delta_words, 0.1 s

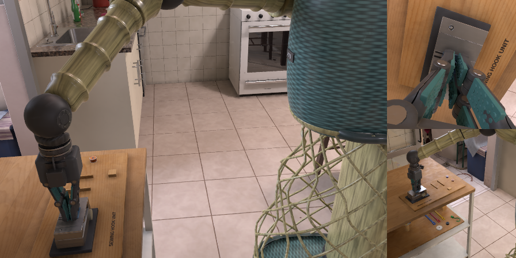R -292 522 626, 0 100 0, 99 0 14, 5. Camera 1459, -1 47 88, 100 3 0

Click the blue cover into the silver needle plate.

R right 1 down 2 away 1 tipaway 0 close 5
